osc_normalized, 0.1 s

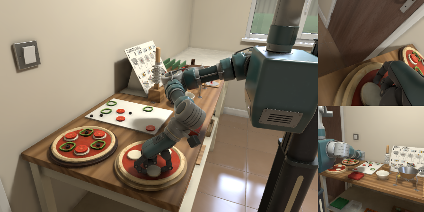R 375 198 19, 0 1 -100, 92 40 1, 28, tips 16 18 107, 16 77 107, 7 45 63, -10 43 56, -22 42 51. Base. Camera 257 728 507, 19 -89 -42, -97 -22 4

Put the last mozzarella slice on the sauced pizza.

[0.000, -0.002, 0.005, 0.000, 0.000, 0.000, 0.48, -0.004, -0.014, 0.003, -0.002, 0.013, 0.004, 0.000, 0.000, 0.000, 0.000, 0.000, 0.000, 0.000, 0.000, 0.000, 0.000, 0.000, 0.000]
